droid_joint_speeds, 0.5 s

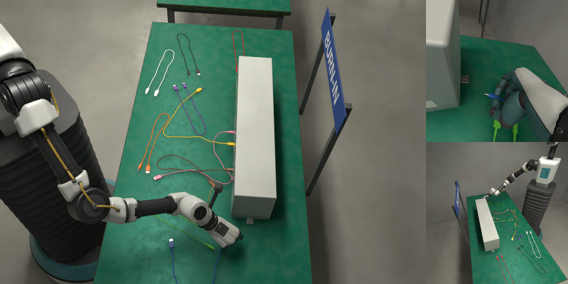R joints -12 48 69 15 -38 89, 337 -666 33, 27 8 -96, 26 -97 -1, 1, tips 18 34 107, 20 54 109, 6 46 62, -10 43 55, -22 42 50. Torso joints 439. Base. Camera -85 -1012 1344, 39 42 -82, 77 -64 3

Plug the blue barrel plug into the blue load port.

[0.01, -0.25, 0.39, -0.46, -0.81, 0.75, 1.00, 0.002, 0.003, -0.001, 0.001, -0.003, -0.004, 0.000, 0.000, 0.000, 0.000, 0.000, 0.000, 0.000, 0.000, 0.000, 0.000, 0.000, 0.000, 0.000]
